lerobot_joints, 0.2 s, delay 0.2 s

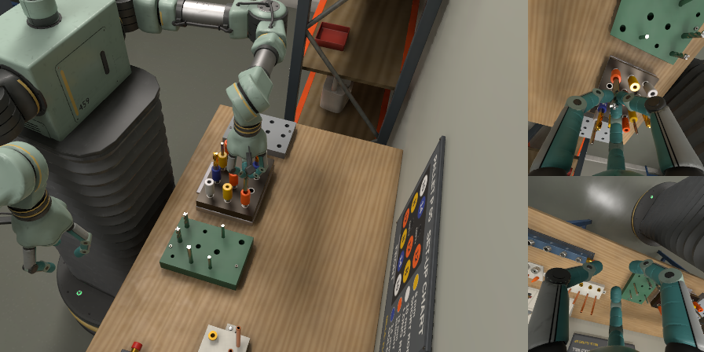R joints 99 80 -73 139 -118 133 103, 281 -353 280, 0 0 -100, 0 100 0, 45, tips 0 -31 146, 26 15 146, -26 15 146. L joints 92 20 -89 100 -124 111 -76, 474 43 189, 0 0 -100, -50 -87 0, 6, tips 0 10 146, 11 -6 146, -10 -5 146. Torso joints 406. Base. Camera 759 -586 1041, -22 58 -78, 91 41 5
{"right_j1.pos": 99.4, "right_j2.pos": 80.4, "right_j3.pos": -73.3, "right_j4.pos": 139.2, "right_j5.pos": -118.2, "right_j6.pos": 133.5, "right_j7.pos": 102.6, "right_grip.pos": 31, "right_thumb_x.pos": 0.0, "right_thumb_y.pos": -30.6, "right_thumb_z.pos": 146.3, "right_index_x.pos": 26.2, "right_index_y.pos": 15.1, "right_index_z.pos": 146.5, "right_middle_x.pos": -26.2, "right_middle_y.pos": 15.1, "right_middle_z.pos": 146.5, "left_j1.pos": 91.6, "left_j2.pos": 19.9, "left_j3.pos": -89.1, "left_j4.pos": 100.3, "left_j5.pos": -124.5, "left_j6.pos": 111.1, "left_j7.pos": -75.6, "left_grip.pos": 4, "left_thumb_x.pos": 0.0, "left_thumb_y.pos": 9.7, "left_thumb_z.pos": 145.6, "left_index_x.pos": 11.2, "left_index_y.pos": -6.2, "left_index_z.pos": 146.1, "left_middle_x.pos": -9.6, "left_middle_y.pos": -5.3, "left_middle_z.pos": 146.0, "t1.pos": 406.3, "forward.pos": 0.0, "left.pos": 0.0, "turn_left.pos": 0.0}

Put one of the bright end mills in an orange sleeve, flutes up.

{"right_j1.pos": 99.3, "right_j2.pos": 80.4, "right_j3.pos": -73.3, "right_j4.pos": 139.3, "right_j5.pos": -118.2, "right_j6.pos": 133.4, "right_j7.pos": 102.7, "right_grip.pos": 32, "right_thumb_x.pos": 0.0, "right_thumb_y.pos": -30.9, "right_thumb_z.pos": 146.2, "right_index_x.pos": 26.4, "right_index_y.pos": 14.8, "right_index_z.pos": 146.7, "right_middle_x.pos": -26.4, "right_middle_y.pos": 14.8, "right_middle_z.pos": 146.7, "left_j1.pos": 91.3, "left_j2.pos": 19.9, "left_j3.pos": -89.1, "left_j4.pos": 100.3, "left_j5.pos": -124.9, "left_j6.pos": 111.1, "left_j7.pos": -75.5, "left_grip.pos": 0, "left_thumb_x.pos": 0.0, "left_thumb_y.pos": 1.7, "left_thumb_z.pos": 141.6, "left_index_x.pos": -2.5, "left_index_y.pos": 0.2, "left_index_z.pos": 138.2, "left_middle_x.pos": 3.9, "left_middle_y.pos": 0.9, "left_middle_z.pos": 138.0, "t1.pos": 406.9, "forward.pos": 0.1, "left.pos": 0.0, "turn_left.pos": 0.0}
